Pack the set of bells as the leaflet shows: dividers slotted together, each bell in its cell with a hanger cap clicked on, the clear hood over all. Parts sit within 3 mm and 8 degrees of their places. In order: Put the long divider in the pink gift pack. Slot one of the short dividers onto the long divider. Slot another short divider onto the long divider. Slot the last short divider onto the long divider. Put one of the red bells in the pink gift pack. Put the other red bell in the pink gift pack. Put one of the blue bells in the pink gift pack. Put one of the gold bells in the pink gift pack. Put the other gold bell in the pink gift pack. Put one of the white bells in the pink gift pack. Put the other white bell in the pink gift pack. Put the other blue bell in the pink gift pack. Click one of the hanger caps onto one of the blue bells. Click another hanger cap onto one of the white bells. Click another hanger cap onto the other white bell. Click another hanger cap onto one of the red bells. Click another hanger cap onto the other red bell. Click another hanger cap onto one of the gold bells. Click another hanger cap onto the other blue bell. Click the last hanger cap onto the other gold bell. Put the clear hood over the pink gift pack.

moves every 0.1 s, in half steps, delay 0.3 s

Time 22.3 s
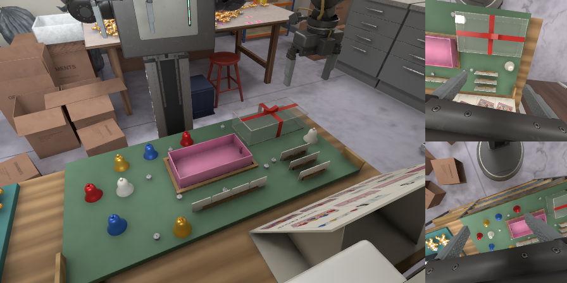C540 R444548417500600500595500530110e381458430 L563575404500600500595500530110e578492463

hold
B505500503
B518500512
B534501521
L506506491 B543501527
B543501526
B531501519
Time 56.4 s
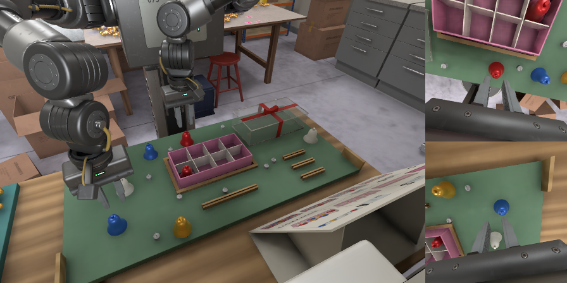C540 R443609326500600501413500451024e398518362 L477610401500600500409500459024e530511414

hold
hold
L498512500
L498526500
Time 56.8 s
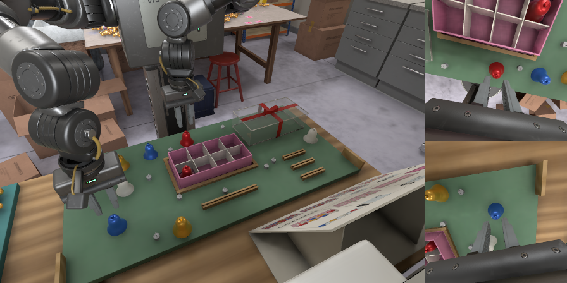C540 R442610325500600500413500452024e398518362 L477610401500600500409500459024e530511414

L498534500
L500534498
L500526500
L500518502
L500508500
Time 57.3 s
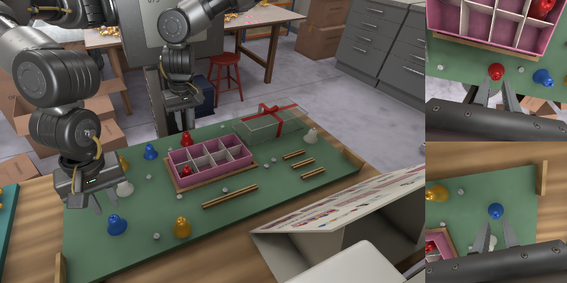C540 R442610325500600500413500452024e398518362 L477615401500600500409500459024e529515412

hold
R500500500
L500500502500500500476
hold
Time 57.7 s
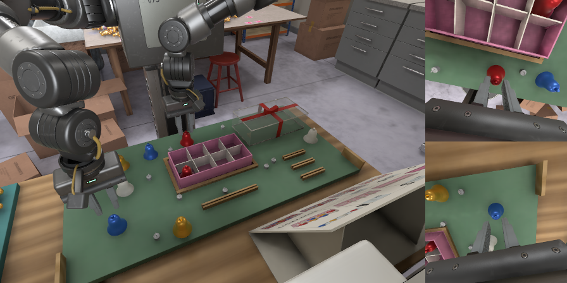C540 R442610325500600500413500452024e398518362 L477618401500600500409500459024e529517412

hold
hold
L502494500
L509466498
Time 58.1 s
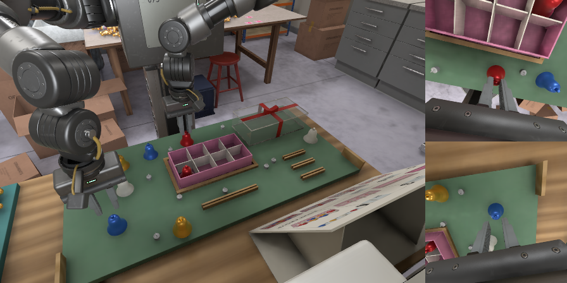C540 R442610325500600500413500451024e398518362 L477618401500600500409500459006e529517412

L520438494e523448517
L550434486e548442522
L580450480e570456525
L602470472e585474526
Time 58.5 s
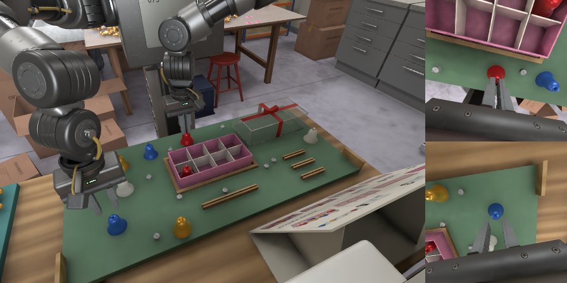C540 R442610325500600500413500451024e398518362 L478614401500600500409500459006e531512413

L607482469e585484526
L602488470e576488526
L591490474
L574500481
